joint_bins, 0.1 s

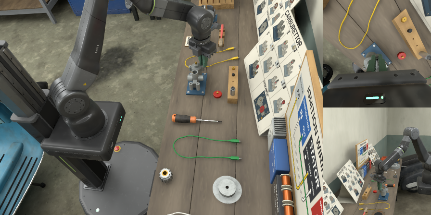R joints -42 47 77 0 55 -13, 512 322 918, 0 0 -100, 82 -57 0, 8. Torso joints 480. Base. Camera 635 -521 1732, -25 57 -78, 97 19 -18

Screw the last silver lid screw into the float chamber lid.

129 128 127 128 129 172 0 128 128 128 128
